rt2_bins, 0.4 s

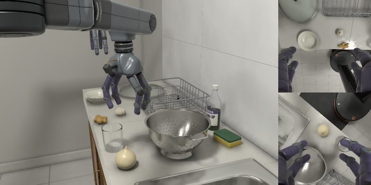R 609 -104 218, 0 -1 -100, -64 77 -1, 89, tips 22 -56 176, 22 52 176, -22 52 176, -22 -52 176. L 603 442 325, 0 0 -100, 0 -100 0, 151, tips 22 88 176, 22 -88 176, -22 -88 176, -22 88 176. Camera 425 -915 535, 26 91 -32, 96 -28 -3

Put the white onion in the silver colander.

0 114 111 63 129 128 158 114 128 134 128 128 126 128 128 126 128 128 130 128 128 128 128 128 128 128 0 128 128 128 128 128 128 128 128 128 128 128 128
